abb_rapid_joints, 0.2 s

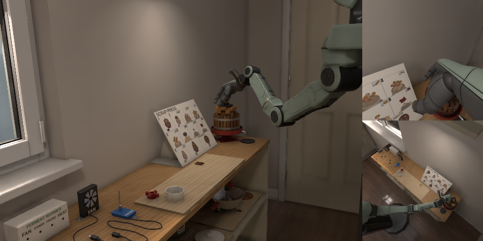R joints 22 53 75 23 -82 28, 858 -168 1053, 31 52 -80, 86 -51 1, 42, tips 20 15 149, 19 101 150, 8 52 89, -13 48 80. Torso joints 543. Camera -532 1279 1408, 75 -63 -22, -65 -76 -4
MoveAbsJ [21.8,52.9,75.2,22.8,-82.2,27.9], vmax, fine, tool0;
g_MoveTo 42.3;
Set_thumb [19.8,15.4,148.6];
Set_index [19.4,101.1,149.8];
Set_middle [8.2,52.5,89.3];
Set_ring [-13.2,48.5,79.8];
Set_torso [542.5];

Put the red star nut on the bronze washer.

MoveAbsJ [19.9,50.2,79.4,26.7,-85.8,24.8], vmax, fine, tool0;
g_MoveTo 29.3;
Set_thumb [19.8,24.4,148.6];
Set_index [19.4,90.1,149.8];
Set_middle [8.2,52.3,88.8];
Set_ring [-13.2,47.9,79.6];
